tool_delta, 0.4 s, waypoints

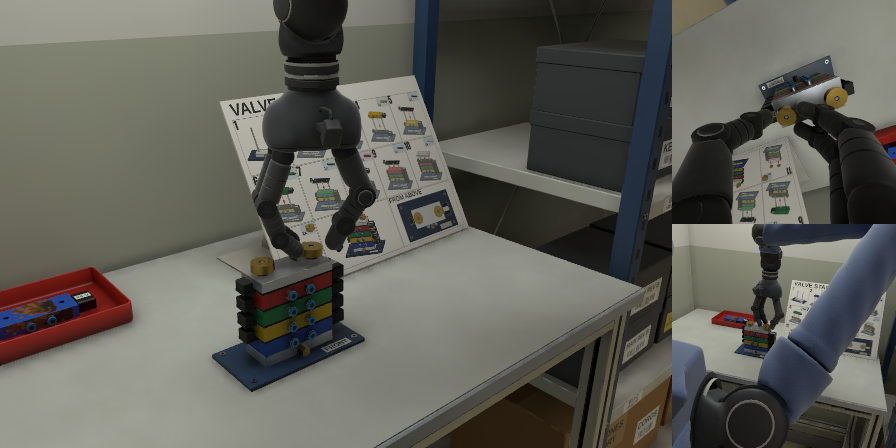R -27 283 698, 0 100 0, -97 0 -24, 28, tips 0 -26 176, 15 25 178, -15 24 178. Base. Camera 427, 0 36 93, 100 0 0

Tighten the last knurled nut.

R498501500500500409501t500500500i500501500m500500500 B500500500
